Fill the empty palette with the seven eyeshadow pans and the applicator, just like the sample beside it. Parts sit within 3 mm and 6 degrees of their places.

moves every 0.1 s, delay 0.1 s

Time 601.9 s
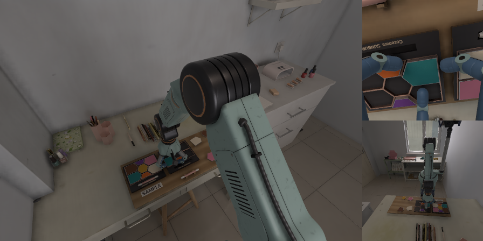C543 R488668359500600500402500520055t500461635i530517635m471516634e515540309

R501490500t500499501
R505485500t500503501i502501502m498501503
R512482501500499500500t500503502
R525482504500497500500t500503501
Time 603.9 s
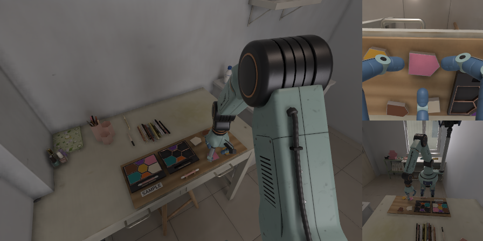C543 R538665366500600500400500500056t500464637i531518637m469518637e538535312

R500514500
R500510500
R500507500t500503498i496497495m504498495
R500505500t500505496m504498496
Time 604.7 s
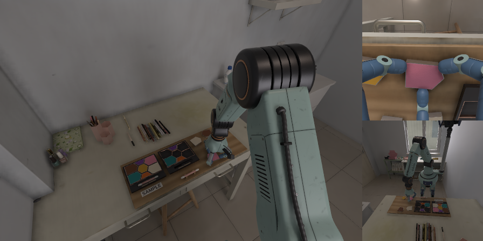C543 R538671366500600500400500500047t500468633i527516633m473516633e538538315

Rt500501502
R500500500t500504498i495497498m505497498
R500496500
R499491500t500504497
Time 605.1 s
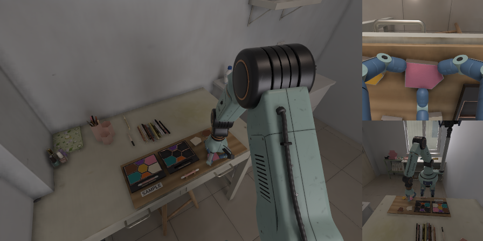C543 R538670365500600500400500500046t500468635i527515632m474514632e538537315

R495485502500499500500
R489483504
R476481510500498500500
R463483516500497501500
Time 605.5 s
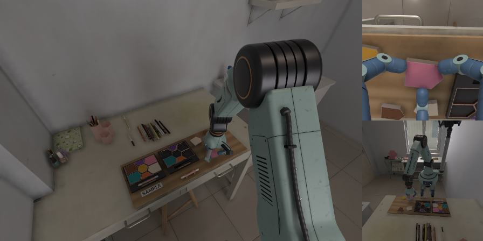C543 R533663368500600500400500498046t500468634i527515632m474514632e536534312

R452491520500496501500
R446500522500496500500
R449505521500496500500
R457507518500497500500
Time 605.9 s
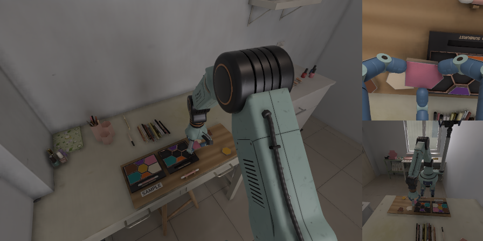C543 R511662377500600500400500492046t500468634i527515632m474514632e527540315

R471507512500498501500
R484505507501498501500
R493502503
Ri495496498m504499498
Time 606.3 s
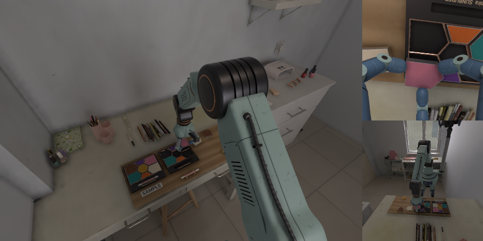C543 R502664380500600500401500489046t500468634i527515632m474514632e523545318

hold
hold
hold
R501505499
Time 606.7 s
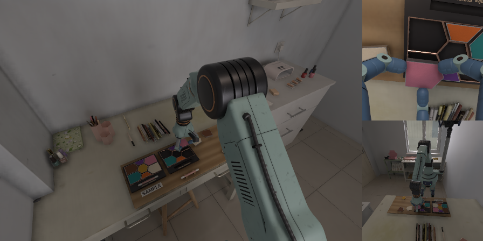C543 R502664380500600500401500489046t500468634i527515633m475515632e523545318

R502509499
R501509500499499500500
R500507500
R500507500500500500500
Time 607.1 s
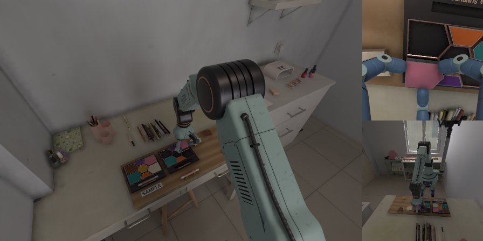C543 R503668380500600499401500489046t500468634i527515633m475515632e522547319

R500505500
R500503500
R500503499t500503499i496496498m502499499
R501502499t500501500i499499500m501500500
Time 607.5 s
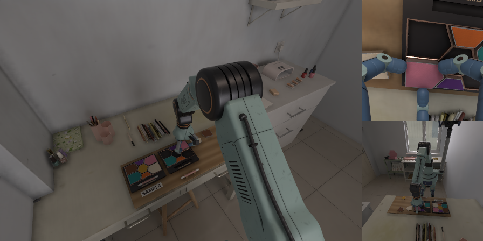C543 R503669380500600500401500489046t500468634i527515633m474515632e522547319

R501499499t500499501i501501500m499500500
Rt500496504i503502503m497501502
R500499500
Rt500499501m498501502
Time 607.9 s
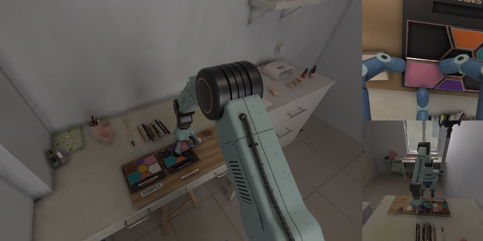C543 R503669380500600500401500489050t500466636i529516634m472516633e522547319

Ri502501502m498502503
R500499500
R500495500
R501490501
R504486503500498500500t500499500
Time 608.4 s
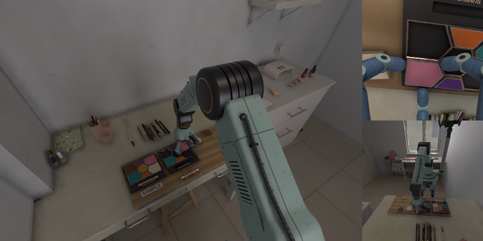C543 R503667380500600500401500489054t500466636i531518637m470518637e523546319

R510483507500495500500
R521482516500491500500m499500500
R532484525500486500500
R542492532500481500500
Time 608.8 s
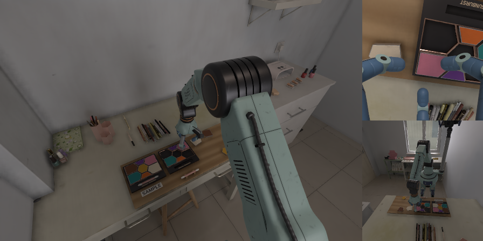C543 R510660385500600500402500479055t500465636i531518637m470518637e527545319

R548501535500479500500
R545507533500480499500
R538507528501483499500
R526506519501489500500
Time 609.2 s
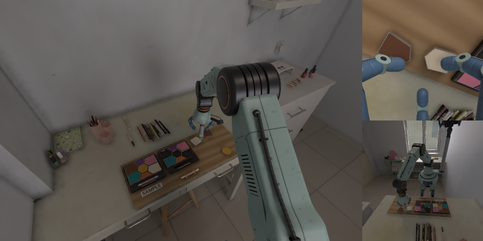C543 R527660398500600499411499454055t500465636i531518637m469518637e534551325

R515505511500494500500
R506503504500497499500
hold
R500500500501500500500
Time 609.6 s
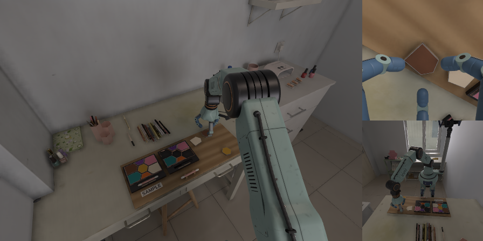C543 R535662404500600499418500443055t500465636i531518637m469518637e538556329

hold
hold
R500508501
R500516501
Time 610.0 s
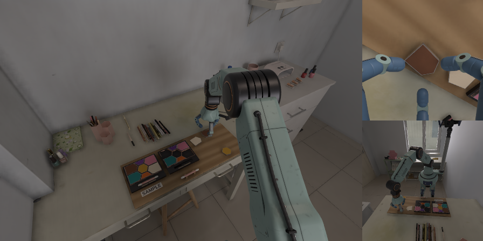C543 R535662404500600500417500444055t500465636i531518637m469518637e538556329

R500517501
R500514500
R500510500
R500507500t500502499i495498496m505497496
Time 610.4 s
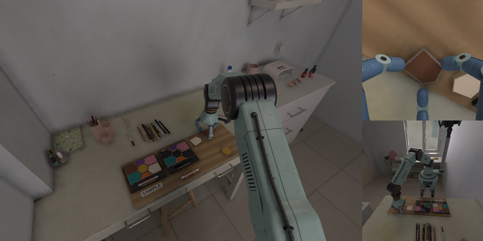C543 R535669404500600500417500444055t500465636i531518637m469518637e538560331

R500505500t500505496
R500503500i496498497
Ri497498499m503498499
Rt500498503i499499500m501499500
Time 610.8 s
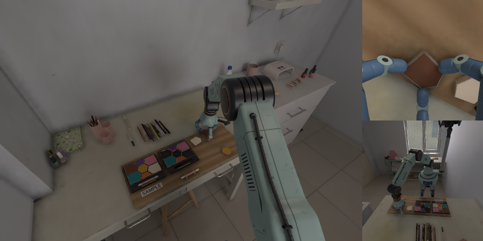C543 R535671404500600500417500444047t500469633i527516633m473516633e538561332

Rt500500502i496497498m504498498
R500501500t500501502i496498498
R500500500t500504497i494497497m506497497
R500496500m505497498
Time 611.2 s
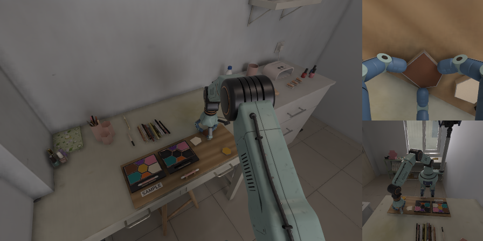C543 R535671404500600500417500444046t500467635i527515633m474515633e538561332

R500491500t500504497
R498486498500504500500
R494482496500509500500
R487481492500520500500
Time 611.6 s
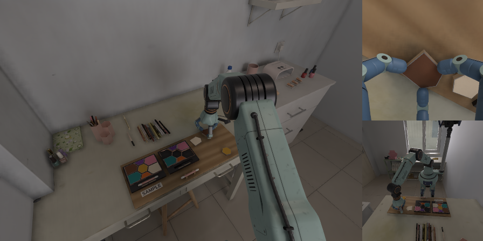C543 R534666404500600500415500447046t500468634i526515633m474515633e537557329

R480482487500531500500
R474485483499541500500
R472490481499546500500
R470495480500549500500
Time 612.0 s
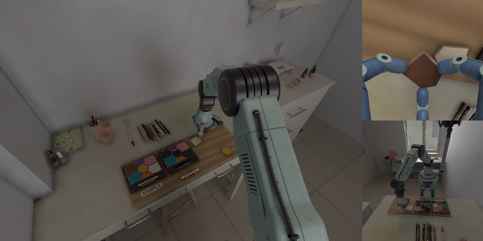C543 R526660399500600500401500486046t500468634i526515633m474515633e534551326

R469498479500550501500
R470499479500550501500
R470500480500551500500
R470500480499550500500
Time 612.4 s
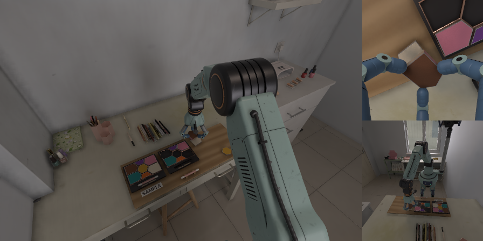C543 R513659389500600500418500557046t500468634i526515633m474515633e528546320

R470500480500550501500
R469502479500551501500
R469504479500551501500
R470505480500550501500
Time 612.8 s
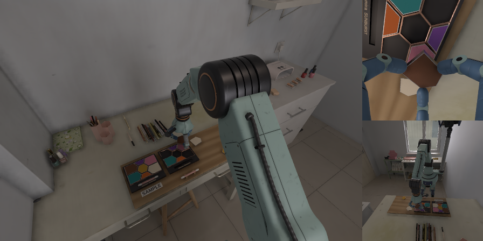C543 R498659379500600500489500599046t500468634i526515633m474515633e521542315

R471507480499549501500
R474508482499544500500
R478508485500536500500i495497498m504496498
R485506490500525501500
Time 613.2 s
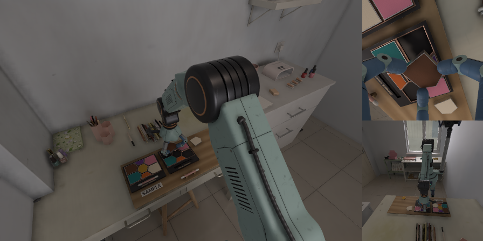C543 R488662372500600500548500587046t500468634i526515633m474515633e516543313

R492505495500514501500
R497503498500507500500
R499501499500502500500
hold
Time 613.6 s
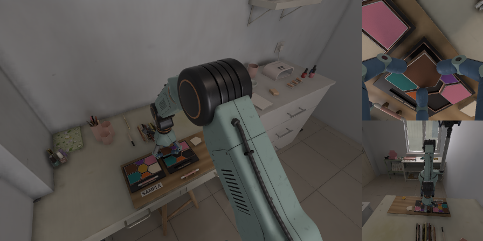C543 R483664369500600500570500572046t500468634i526514633m473515633e514543312

hold
R499504501500497500500
R498508502500495500500
R498509502500496500500
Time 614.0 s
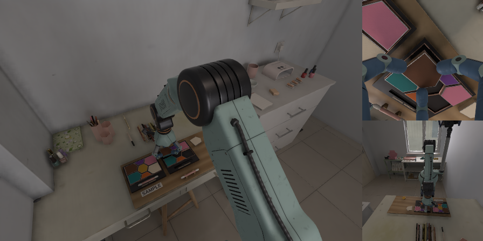C543 R483666369500600500567500574046t500468634i526514633m473515633e513545313

R500507501i496499498m506496497
R500506500
R500505499
R500504500
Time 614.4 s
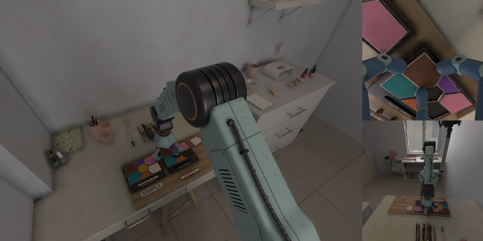C543 R483669369500600500566500575046t500468634i526514633m473515633e513546314

R500502500t500503499i497499499m504497498
R500500500t500501500i499500500m502499500
R500498500t500499501i501501500m499501500
Rt500496504i503502501m497502502
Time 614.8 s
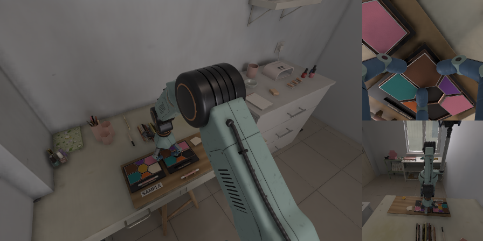C543 R483669369500600500566500575046t500468634i526515633m472515633e513546314

Rt500496504i504502502m496502503
Rt500499501i504502504m497502503
hold
R500499500
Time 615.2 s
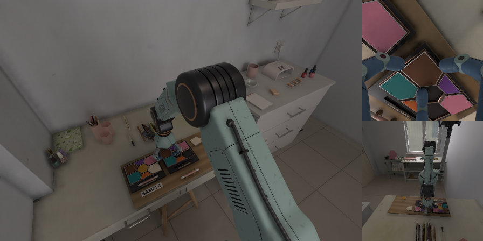C543 R483669369500600500566500575054t500465637i530517636m469517636e513546314

R500495500
R501490500
R504486501t500499500
R509483504500499500500
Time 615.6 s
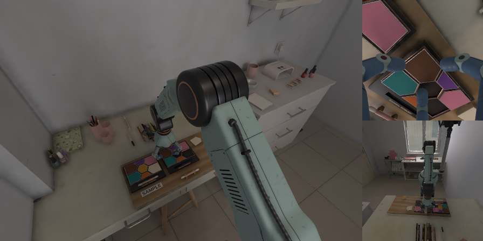C543 R483665370500600500566500575054t500466636i530517637m469517636e514544313

R518482510500497500500t500499501
R528483516500495500500
R537489520500493500500
R543496523500492499500
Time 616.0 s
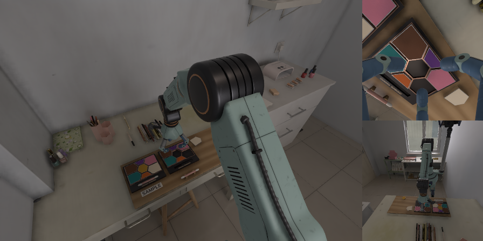C543 R494658376499600500560500580055t500465637i530517637m469517636e520541313

R545502524500493499500
R543505523500493500500
R540507521500493500500
R534508518500494500500
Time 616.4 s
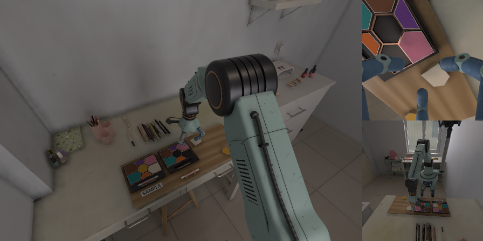C543 R513660386499600500551500586055t500465637i530517637m469517636e528544319

R522507511500497499500
R512504507501498499500
R505503503
hold
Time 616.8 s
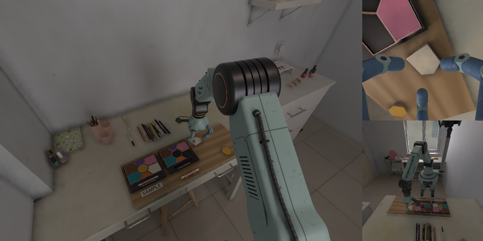C543 R520662389500600500548500588055t500465637i530517637m469517636e531546321

hold
hold
hold
R500508500
R500516500500501500500
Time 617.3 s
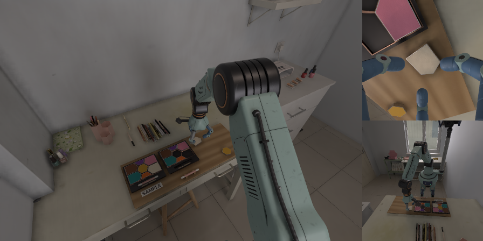C543 R520662389500600500548500588055t500465637i530517637m469517636e530547322

R500517500
R500514500
R500510500
R500507500t500503498i496498496m505498496
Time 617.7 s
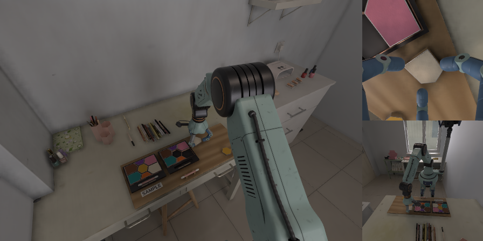C543 R520669389500600500549500587055t500465637i530517637m469517636e530550324

R500505500t500505496
R500503500t500505496
Ri497498499m504498499
Rt500498502i499500499m501499499
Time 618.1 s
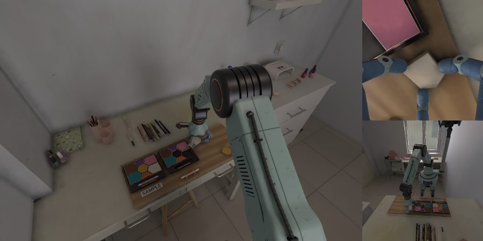C543 R520671389500600500549500587047t500469633i527516633m473516633e530551325

Rt500500502i496498498m504497498
hold
Rt500504498i495497498m505497498
R500496499t500504497
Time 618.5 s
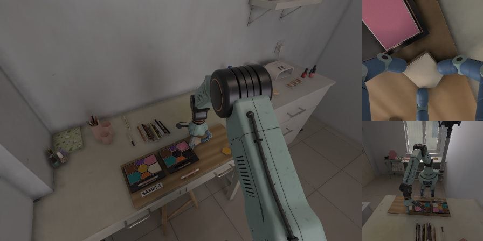C543 R520671389500600500549500587046t500468635i526515632m473515632e530551325

R500491499
R500486499500496500500
R499483498500490500500
R497483496500480500500
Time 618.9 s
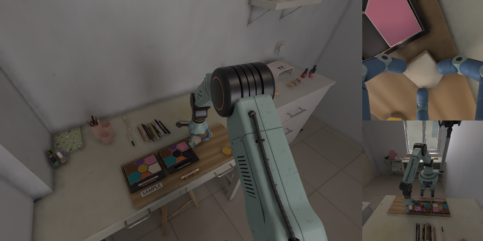C543 R520666389500600500545500589046t500468634i526515632m473515633e530548322

R495486494499468500500
R494491492499458500500
R493497490500453500500
R493500489500451500500
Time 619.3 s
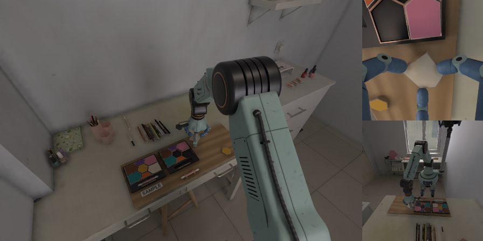C543 R517662386500600500495500600046t500468634i526515632m473515633e530544319

R492500489500449500500
R492500490500449500500
R493500490500449500500
R493500489500449500500
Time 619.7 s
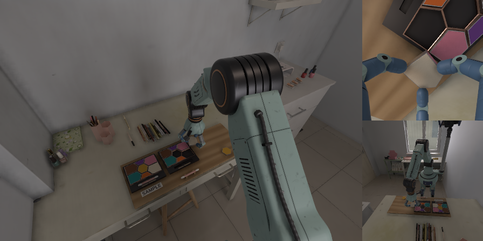C543 R515662382500600500434500576046t500468634i526515632m473515633e528542317

R493500489500449500500
R492500489500449499500
R493500490500450499500
R493500490500449500500
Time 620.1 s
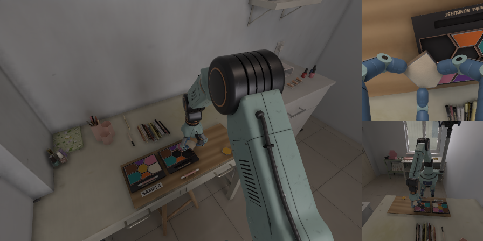C543 R511662377500600500400500499046t500468634i526515632m473515633e527540314

R493500490500451500500
R494503491500455500500
R495505493500462500500
R496506495500475500500
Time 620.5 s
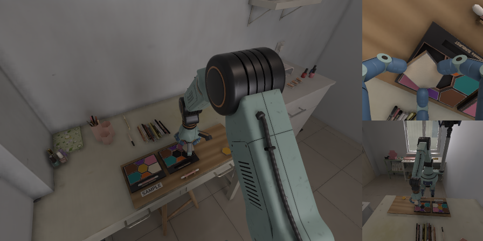C543 R508662373500600500424500435046t500468634i526515632m473515633e525539313

R498505496500485500500
hold
hold
R500500500500500500500
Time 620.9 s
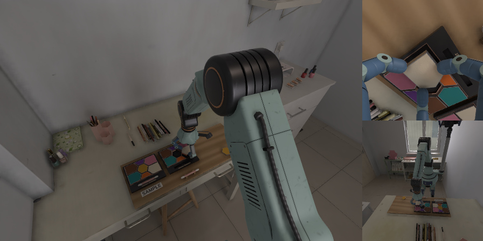C543 R508664371500600500438500422046t500468634i526515632m473515633e525539313

hold
R500501500i496497499m505496498
R500504500
R501508500500501500500
R501509500
R501507500
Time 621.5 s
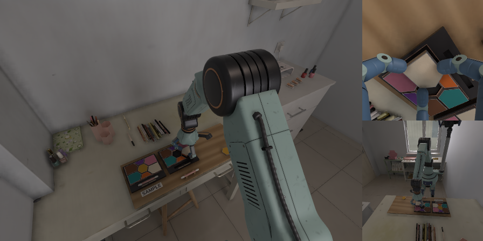C543 R508666371500600500437500422046t500468634i526515633m473515633e525541315

R500505500
R500505500
R500504500
Rt500503498i497498498m504497498
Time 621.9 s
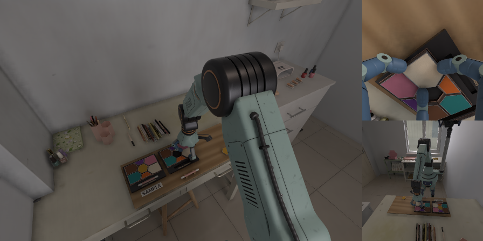C543 R508669371500600500437500422046t500468634i526515633m473515633e524541315

Rt500501500i499500500m501499499
R500499500t500498502i501501500m499500500
Rt500496504i503502501m497502502
R500499500t500496505i504502502m497502503
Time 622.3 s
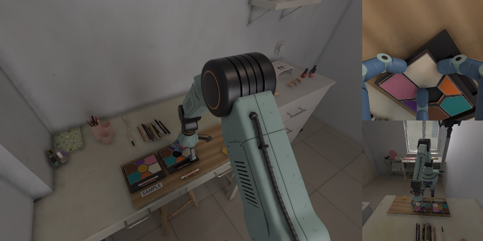C543 R508669371500600500437500422047t500467635i526515633m473515633e524542315

Rt500499502i504503504m497502504
Rt500500499
R500499500
R500495500
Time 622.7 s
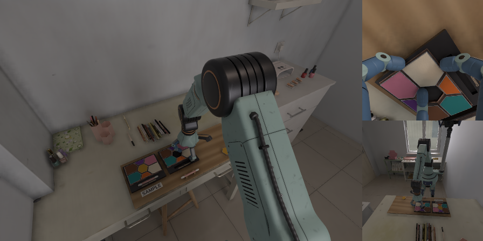C543 R508669371500600500437500422055t500465637i531518637m469517637e524541315

R501490500t500502497i497498496m503499496
R505486500500503500500t500503497i497499499m502499499
R510483501500507500500t500505497i495497499m505498499
R523482501500516500500t500500501i499500500m501500500
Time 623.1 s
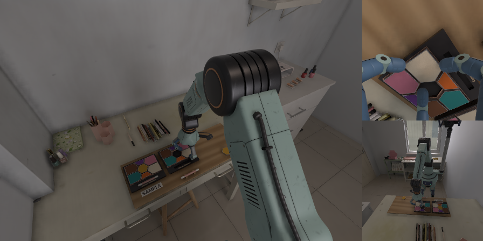C543 R509664371500600500435500424050t500467634i529517635m471517635e526538313

R537483502500525500500t500501501i497498498m504498498
R548488503499532500500t500501501i497498498m503498498
R554495504499536500500t500503499i497498498m503498498
R556503504500538500500t500499499i502501499m497501499
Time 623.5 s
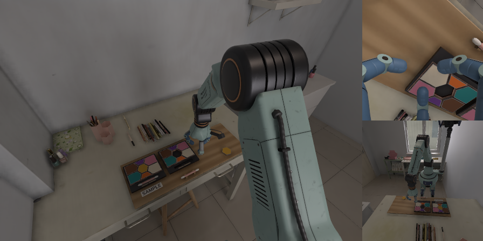C543 R526658372500600500411499455043t500469635i525515634m475515634e535534311

R557506504500538499500t500498499
R550508503500533499500
R542508502500528499500i502501500
R529507502500520499500
